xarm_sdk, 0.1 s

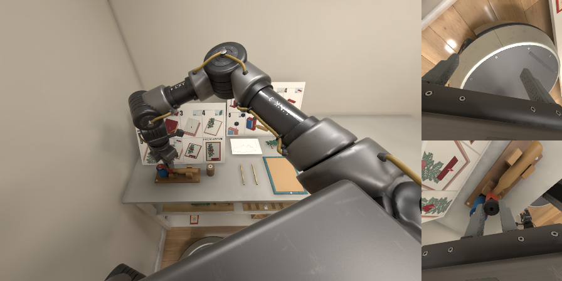R 488 18 931, 0 0 -100, -85 -53 0, 26. L 114 251 378, 12 -23 -97, 36 -89 26, 110. Head -22 49. Camera 123 -29 1446, 61 -25 -75, -37 -93 0
right.set_servo_cartesian([488.4, 18.2, 930.6, 179.9, 0.0, -58.0])
right.set_gripper_position(198)
left.set_servo_cartesian([113.9, 250.6, 378.0, 165.1, -1.1, 22.5])
left.set_gripper_position(850)
head.move(-21.8, 48.6)

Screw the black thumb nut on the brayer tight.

right.set_servo_cartesian([488.4, 18.1, 930.4, 179.9, 0.0, -62.0])
right.set_gripper_position(123)
left.set_servo_cartesian([113.8, 250.6, 378.1, 165.1, -1.1, 22.5])
